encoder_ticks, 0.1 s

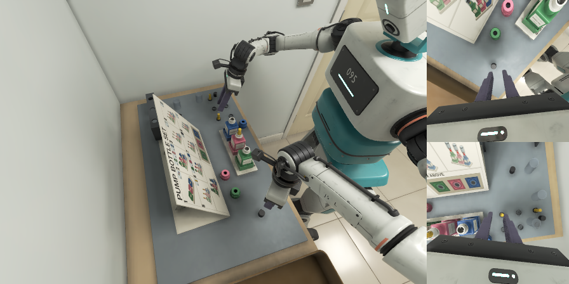R joints 57 41 -53 113 56 -102 56, 495 -196 123, 31 0 -95, -1 -100 -1, 32. L joints 114 58 -121 127 94 -75 35, 360 240 117, 0 0 -100, -50 -86 0, 27. Torso joints 366. Base. Camera 541 467 754, -1 -59 -81, -100 3 -1
2692,2516,1448,3335,2684,893,2690,32,3344,2704,675,3489,3120,1200,2444,27,366,0,0,2048

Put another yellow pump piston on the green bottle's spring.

2657,2508,1440,3288,2643,899,2768,32,3344,2704,675,3489,3119,1200,2445,27,366,0,0,2048
